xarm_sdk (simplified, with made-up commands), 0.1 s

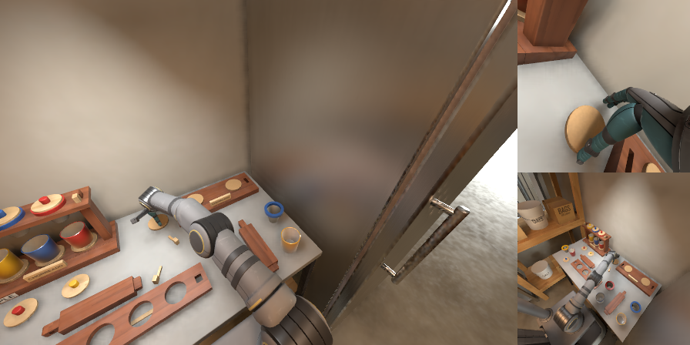R 705 184 40, 1 -1 -100, 99 15 0, 81, tips 13 -10 103, 20 89 104, 5 90 105. Base. Camera 13 113 710, 66 -43 -62, -54 -84 0
arm.set_servo_cartesian([704.7, 183.7, 39.5, 179.8, 0.6, 98.5])
arm.set_gripper_position(850)
arm.move_thumb(12.7, -10.5, 103.1)
arm.move_index(19.8, 88.7, 104.4)
arm.move_middle(5.3, 89.7, 105.3)
base.move(0.0, 0.0, 0.0)

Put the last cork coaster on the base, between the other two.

arm.set_servo_cartesian([703.4, 182.4, 21.3, 179.9, 0.0, 98.5])
arm.move_thumb(12.8, -10.4, 103.1)
arm.move_index(20.1, 88.7, 104.4)
arm.move_middle(5.3, 89.1, 104.6)
base.move(0.1, 0.1, 0.0)
